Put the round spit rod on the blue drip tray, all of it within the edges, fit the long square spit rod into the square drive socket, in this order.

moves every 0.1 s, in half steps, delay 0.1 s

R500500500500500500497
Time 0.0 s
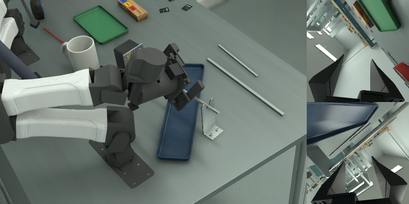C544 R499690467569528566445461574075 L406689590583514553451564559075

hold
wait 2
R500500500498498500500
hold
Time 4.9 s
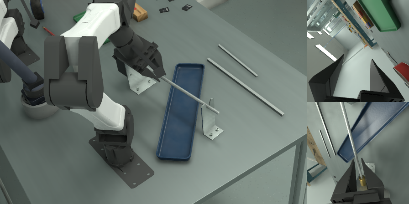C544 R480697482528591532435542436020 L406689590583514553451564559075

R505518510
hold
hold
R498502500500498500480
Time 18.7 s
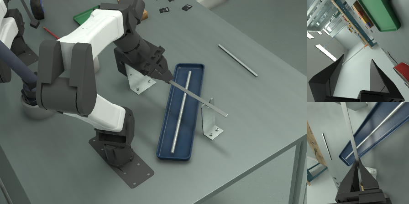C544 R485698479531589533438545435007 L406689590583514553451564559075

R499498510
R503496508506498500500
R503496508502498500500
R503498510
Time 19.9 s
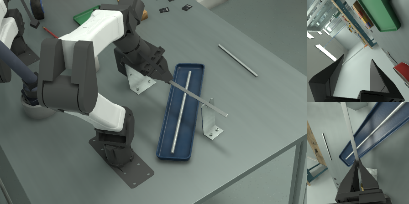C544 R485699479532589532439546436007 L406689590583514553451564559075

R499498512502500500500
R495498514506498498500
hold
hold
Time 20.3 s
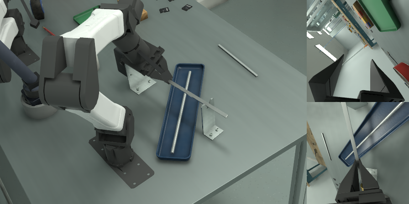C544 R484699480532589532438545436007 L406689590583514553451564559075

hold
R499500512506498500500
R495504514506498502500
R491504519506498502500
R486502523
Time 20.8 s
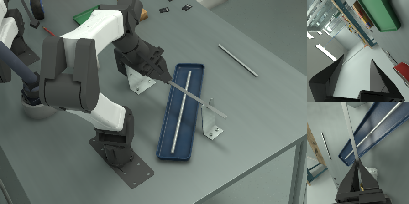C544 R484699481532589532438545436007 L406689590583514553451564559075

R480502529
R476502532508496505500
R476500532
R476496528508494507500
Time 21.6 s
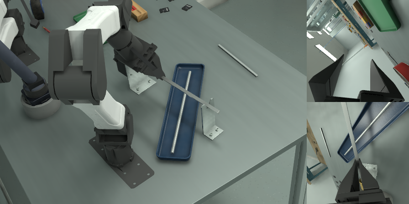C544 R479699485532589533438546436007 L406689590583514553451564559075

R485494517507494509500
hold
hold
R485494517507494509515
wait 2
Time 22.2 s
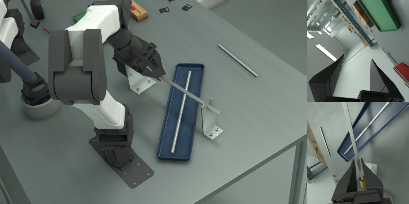C544 R479699486530589535438546436022 L406689590583514553451564559075

R491500507
R494496504502498502513
R497476488500502498500
R504458466494508496506
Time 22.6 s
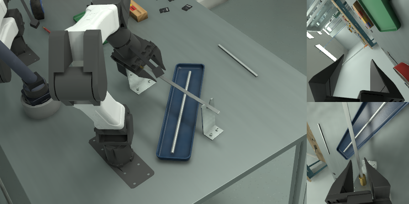C544 R478698486529589536438546436035 L406689590583514553451564559075

R534448444492522495500
R563450428492532497506
R580452421494538498500
R584454422492540499505
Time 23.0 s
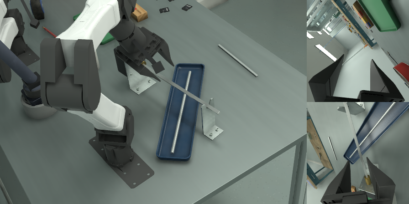C544 R485689476535589528430545444047 L406689590583514553451564559075

R586454422492540501500
R582456421494540502500
R567464432496534502500
R548472449496526502500
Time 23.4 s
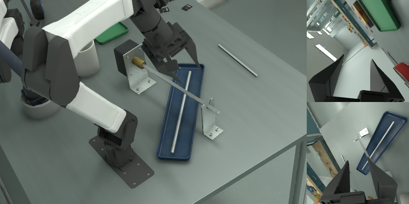C544 R502680461541590514418543462052 L406689590583514553451564559075

R526484472
R511494487498506502503
hold
R498500498
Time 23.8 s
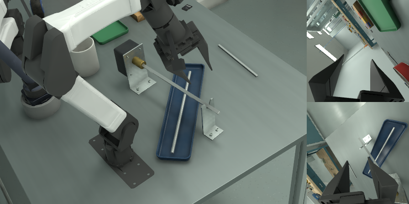C544 R507678456542590509415543469055 L406689590583514553451564559075

hold
hold
hold
hold
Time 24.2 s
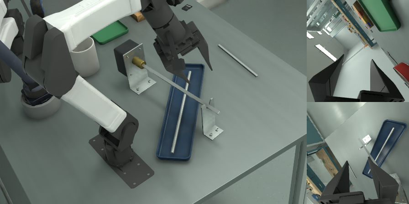C544 R507678456542590509415542469055 L406689590583514553451564559075

hold
hold
hold
hold
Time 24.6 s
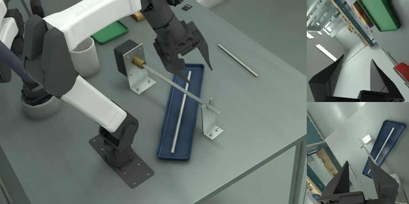C544 R507678456542590509415542469055 L406689590583514553451564559075

done
